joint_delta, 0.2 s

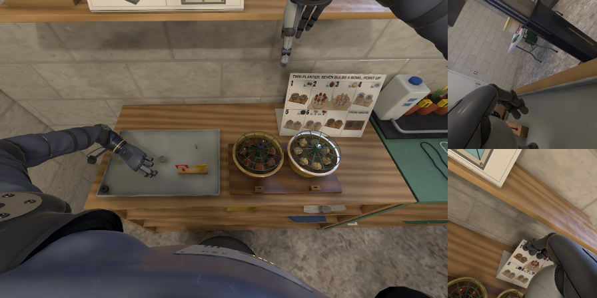R joints 98 20 -70 97 -116 102 -111, 553 -27 539, 0 0 -100, 100 0 0, 96, tips 15 -12 123, 21 106 124, 4 106 125, -13 107 122, -28 104 102. L joints 39 64 -81 62 142 -78 -162, 367 390 75, 19 -42 -89, 58 78 -24, 44, tips 15 -17 124, 23 -76 126, 6 -76 125, -10 -40 66, -22 -39 60. Torso joints 924. Base. Head 13 58. Camera 117 16 761, 52 12 -85, 23 -97 0

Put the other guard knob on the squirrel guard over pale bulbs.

R501500500500500501500500 L347554618524577553495499t500500500i500501500m500500500l501500499 B500500500 E500500
